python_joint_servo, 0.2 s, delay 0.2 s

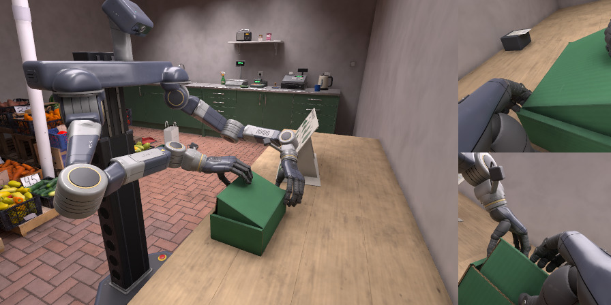R joints 34 65 -109 115 -13 -60 91, 482 34 123, 50 31 -81, 76 30 58, 47, tips 14 17 124, 21 79 126, 4 79 125, -12 78 122, -27 80 109. L joints 36 57 -63 57 98 -64 -37, 600 117 56, -16 -44 -89, -70 68 -21, 75, tips 15 -2 124, 21 -92 126, 4 -92 126, -13 -92 122, -28 -94 107. Torso joints 559. Base. Camera 807 -645 503, -45 83 -34, 88 48 1
right.servo_j([0.589, 1.136, -1.896, 2.011, -0.235, -1.049, 1.585])
right.gripper.move(0.047)
right.move_thumb(0.014, 0.017, 0.124)
right.move_index(0.021, 0.079, 0.126)
right.move_middle(0.004, 0.079, 0.125)
right.move_ring(-0.012, 0.078, 0.122)
right.move_little(-0.027, 0.080, 0.109)
left.servo_j([0.627, 1.003, -1.097, 0.987, 1.704, -1.120, -0.653])
left.gripper.move(0.075)
left.move_thumb(0.015, -0.002, 0.124)
left.move_index(0.021, -0.092, 0.126)
left.move_middle(0.004, -0.092, 0.126)
left.move_ring(-0.013, -0.092, 0.122)
left.move_little(-0.028, -0.094, 0.107)
torso.move(0.559)
base.move(0.000, 0.000, 0.000)

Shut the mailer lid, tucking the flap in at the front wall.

right.servo_j([0.584, 1.160, -1.880, 2.017, -0.164, -1.054, 1.562])
right.gripper.move(0.045)
right.move_index(0.021, 0.077, 0.126)
right.move_middle(0.004, 0.078, 0.125)
right.move_little(-0.027, 0.081, 0.109)
left.servo_j([0.626, 1.002, -1.097, 0.986, 1.705, -1.122, -0.658])
left.gripper.move(0.074)
left.move_index(0.022, -0.089, 0.126)
left.move_ring(-0.013, -0.093, 0.122)
left.move_little(-0.028, -0.094, 0.108)
